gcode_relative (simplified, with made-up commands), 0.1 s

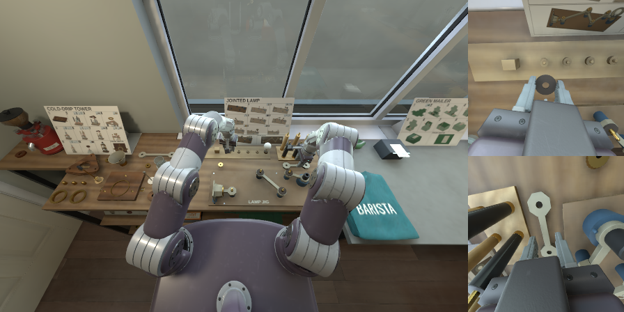R 519 -380 56, 9 -1 -100, -100 -2 -9, 36. L 594 25 95, 18 -3 -98, -21 -98 -1, 39. Base. Head 0 54. Camera 18 -2 821, 58 0 -81, 0 -100 0

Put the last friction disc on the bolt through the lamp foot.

T1 G91 G1 X0.0 Y-0.5 Z-0.2 A0.1 B0.1 C0.0 S35.7
T2 G91 G1 X-20.9 Y-1.0 Z6.8 A0.0 B0.0 C-0.9 S0.4
